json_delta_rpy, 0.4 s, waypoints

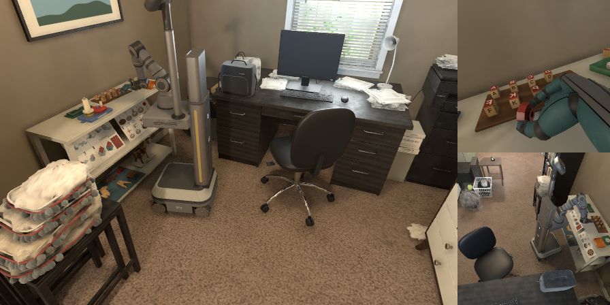R 489 -172 865, 70 49 -52, 59 -80 5, 15, tips 12 20 104, 13 58 105, 5 38 52. Base. Camera -591 1683 1644, 11 -82 -56, -99 -13 0

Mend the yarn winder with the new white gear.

{"arm": {"position": {"x": -1.9, "y": -5.2, "z": -28.4}, "rotation": {"roll": 2.1, "pitch": 1.9, "yaw": -0.5}, "grip": 0.00, "thumb": {"thumb_x": 0.4, "thumb_y": 8.4, "thumb_z": -1.8}, "index": {"index_x": 1.1, "index_y": -8.8, "index_z": -1.8}, "middle": {"middle_x": 0.0, "middle_y": 0.0, "middle_z": -0.1}}, "base": {"forward": 0.0, "left": -0.2, "turn_left": 0.0}}
